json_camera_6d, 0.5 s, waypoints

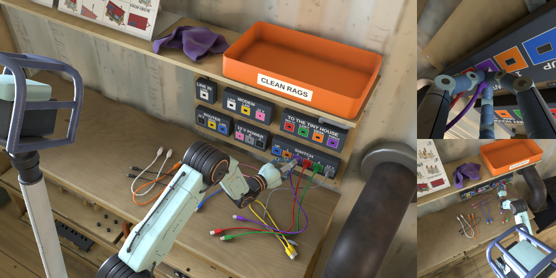R 310 89 1566, 80 -41 44, -23 -88 -40, 5, tips 0 -11 146, 5 3 144, -12 8 146. Base. Camera 1298, 0 -72 -70
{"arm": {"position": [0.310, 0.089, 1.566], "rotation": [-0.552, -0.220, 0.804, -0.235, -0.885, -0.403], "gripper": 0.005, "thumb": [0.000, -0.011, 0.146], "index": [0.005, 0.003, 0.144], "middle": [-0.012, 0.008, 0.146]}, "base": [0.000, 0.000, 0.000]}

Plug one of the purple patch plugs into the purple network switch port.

{"arm": {"position": [0.312, 0.086, 1.569], "rotation": [-0.552, -0.221, 0.804, -0.235, -0.884, -0.404], "gripper": 0.003, "thumb": [0.000, -0.012, 0.146], "index": [0.005, 0.003, 0.144], "middle": [-0.012, 0.009, 0.147]}, "base": [0.000, 0.000, 0.000]}
